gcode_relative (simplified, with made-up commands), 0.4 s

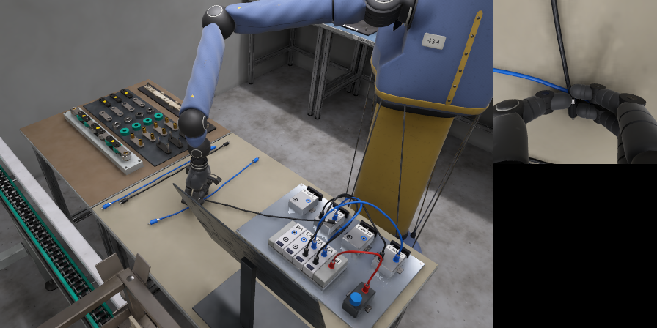R 576 -731 4, 0 -7 -100, 99 -15 1, 1, tips 0 -16 157, 15 3 158, -15 13 158. Base. Camera 1529 -247 1087, -73 -23 -65, -31 95 2

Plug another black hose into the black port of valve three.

G91 G1 X0.2 Y0.1 Z1.9 A0.0 B0.0 C0.0 S0.0
M100 (thumb) 0.0 1.9 -0.2
M100 (index) 0.0 -1.4 -0.1
M100 (middle) 0.0 -2.7 -0.3
